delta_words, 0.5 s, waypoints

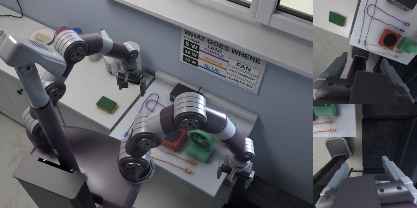R 255 1267 583, -1 100 0, 93 0 -37, 94. L -136 1236 995, -1 100 0, 93 0 -37, 94. Base. Camera 1575, -2 80 59, 100 2 0

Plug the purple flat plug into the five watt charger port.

R left 4 up 2 near 4 tipaway 0 L left 4 up 2 near 3 tipaway 0 B514491492
